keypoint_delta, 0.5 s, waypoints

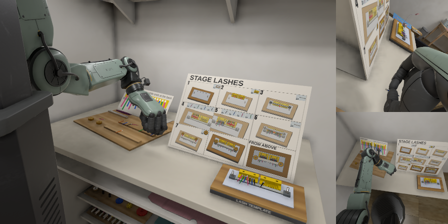R -44 325 702, 2 100 -2, 74 -3 -67, 0, tips 22 47 128, 25 64 131, 8 53 80, -13 50 71. Base. Camera 384, 1 32 95, 100 -3 0

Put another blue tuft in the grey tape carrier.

R614499412503499500502499500t501502499i500497499m500500500r500500500 B500500500
